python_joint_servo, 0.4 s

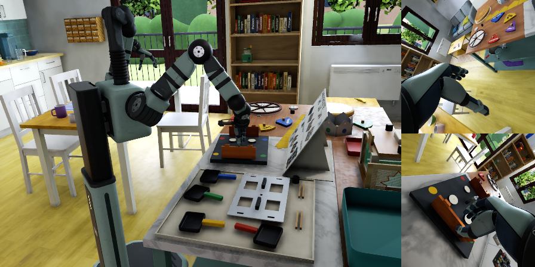R joints 143 17 -34 113 -51 -19 -70, 440 -296 953, 1 2 -100, 59 81 2, 30, tips 13 18 105, 18 61 105, 4 60 105, -10 61 102. L joints 161 -7 -86 110 -78 -31 -15, 346 423 1200, 0 0 -100, -100 0 0, 81, tips 13 10 103, 18 -89 104, 3 -89 105, -11 -90 102. Torso joints 719. Base. Camera -368 -1379 1518, 46 81 -36, 86 -51 -5
right.servo_j([2.494, 0.291, -0.600, 1.979, -0.883, -0.323, -1.219])
right.gripper.move(0.030)
right.move_thumb(0.013, 0.018, 0.105)
right.move_index(0.018, 0.061, 0.105)
right.move_middle(0.004, 0.060, 0.105)
right.move_ring(-0.010, 0.061, 0.102)
left.servo_j([2.802, -0.126, -1.496, 1.918, -1.360, -0.543, -0.258])
left.gripper.move(0.081)
left.move_thumb(0.013, 0.010, 0.103)
left.move_index(0.018, -0.089, 0.104)
left.move_middle(0.003, -0.089, 0.105)
left.move_ring(-0.011, -0.090, 0.102)
torso.move(0.719)
base.move(0.000, 0.000, 0.000)

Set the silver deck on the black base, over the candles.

right.servo_j([2.608, 0.400, -0.821, 2.013, -0.862, -0.317, -1.182])
right.move_thumb(0.013, 0.017, 0.104)
right.move_index(0.018, 0.062, 0.105)
right.move_ring(-0.010, 0.060, 0.102)
left.servo_j([2.800, -0.125, -1.495, 1.917, -1.359, -0.542, -0.256])
